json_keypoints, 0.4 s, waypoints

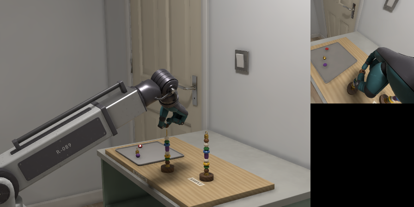R 646 118 178, -14 31 -94, 91 41 0, 0, tips 18 34 104, 19 59 104, 7 33 77, -8 30 70, -17 31 62. Base. Camera -90 -1268 615, 44 87 -22, 89 -45 -3
{"arm": {"points": [662.7, 80.3, 290.9, 636.5, 113.7, 178.2, 654.7, 121.9, 178.1], "thumb": [17.8, 33.9, 104.3], "index": [18.7, 59.2, 104.1], "middle": [6.9, 33.5, 77.3], "ring": [-7.8, 29.8, 69.8], "little": [-17.0, 30.8, 62.2]}, "base": [0.0, 0.0, 0.000]}

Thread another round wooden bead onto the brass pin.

{"arm": {"points": [663.2, 80.5, 285.4, 636.9, 113.8, 172.8, 655.3, 122.0, 172.7], "thumb": [17.5, 35.7, 102.4], "index": [18.8, 55.9, 102.7], "middle": [6.8, 33.0, 77.8], "ring": [-8.0, 29.8, 68.6], "little": [-16.2, 31.0, 62.6]}, "base": [-0.1, 0.0, 0.000]}
